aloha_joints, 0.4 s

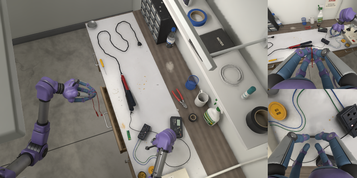R joints 17 24 92 78 -140 63, 556 -414 832, 0 0 -100, 99 -14 0, 33, tips 0 -26 179, 27 0 179, 0 26 179, -27 0 179. L joints 33 2 106 95 -124 141, 655 72 1148, 36 -75 -56, -46 -66 59, 0, tips 0 8 179, 9 -2 180, -1 -11 181, -10 -1 180. Camera 178 -304 2380, 43 11 -90, 31 -95 3
[0.572, 0.043, 1.844, 1.656, -2.161, 2.468, 0.00, 0.000, 0.008, 0.179, 0.009, -0.002, 0.180, -0.001, -0.011, 0.181, -0.010, -0.001, 0.180, 0.290, 0.414, 1.614, 1.358, -2.437, 1.093, 0.17, 0.000, -0.026, 0.179, 0.027, 0.000, 0.179, 0.000, 0.026, 0.179, -0.027, 0.000, 0.179]

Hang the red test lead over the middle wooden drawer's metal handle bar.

[0.512, -0.003, 1.877, 1.520, -2.129, 2.445, 0.00, 0.000, -0.008, 0.169, -0.014, 0.000, 0.164, 0.000, 0.014, 0.164, 0.014, 0.000, 0.164, 0.289, 0.414, 1.614, 1.357, -2.436, 1.092, 0.17, 0.000, -0.026, 0.179, 0.026, 0.000, 0.178, 0.000, 0.026, 0.179, -0.027, 0.000, 0.179]
